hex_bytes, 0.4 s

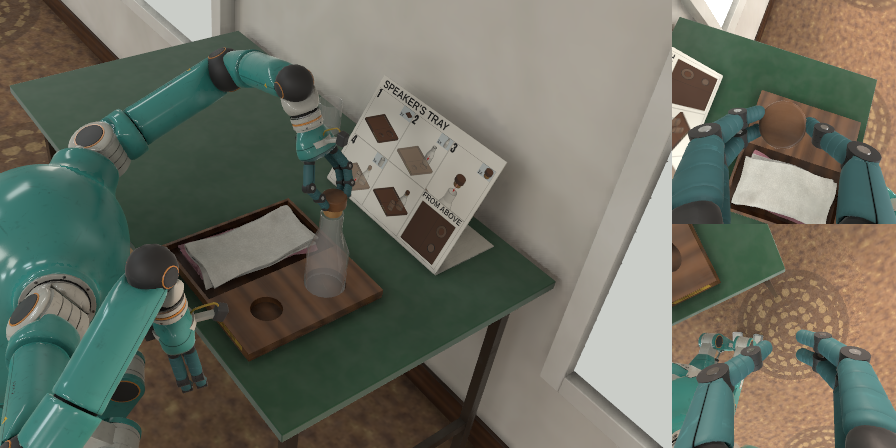R -141 991 797, 19 98 7, 28 1 -96, 26, tips 0 -22 146, 12 21 147, -12 21 147. L 79 947 1212, 39 87 -31, -62 0 -79, 41, tips 0 29 145, 12 -28 146, -12 -30 147. Base. Camera 1208, 6 64 76, 100 -9 0

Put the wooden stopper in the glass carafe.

800800800800800800CAE8008008008008008008008008007C8800862800800800CA2800800800800800800800800800800800800
